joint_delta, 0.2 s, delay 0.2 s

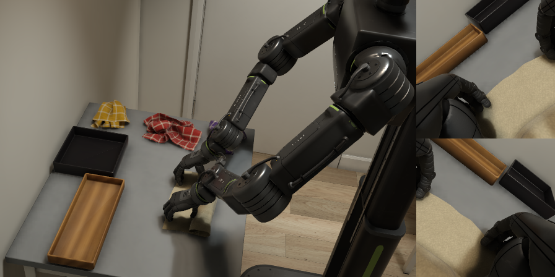R joints 36 20 -91 75 2 -50 94, 440 -32 15, -5 12 -99, 100 0 -5, 45, tips 12 11 104, 18 67 105, 3 70 105, -10 68 102, -23 69 92. L joints 43 29 -102 80 2 -46 104, 440 95 15, -5 -11 -99, -100 -1 5, 45, tips 12 -11 104, 18 -67 105, 4 -70 105, -11 -67 102, -23 -69 92. Torso joints 913. Base. Camera 336 1093 1111, 5 -78 -63, -98 -15 11

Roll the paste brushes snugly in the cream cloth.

R500499500496501503499501t500499500i500500500m501500501r500500500l500501500 L500498500496502503499503t500502500i500500500m500499501r500498500l500498500 B500500500
